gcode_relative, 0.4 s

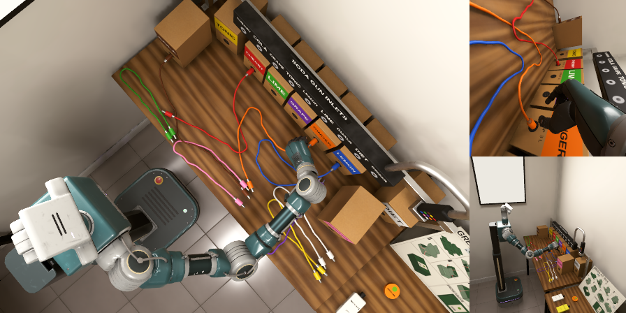R 686 -239 104, 62 3 -79, -4 100 1, 16, tips 15 25 124, 15 69 125, 6 43 74, -9 41 66, -21 39 60. Base. Camera 406 -183 1338, 6 6 -100, 75 -66 1

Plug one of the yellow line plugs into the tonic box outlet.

G91 G1 X-57.9 Y-14.3 Z2.4 A-0.1 B-0.4 C-8.7 S15.9
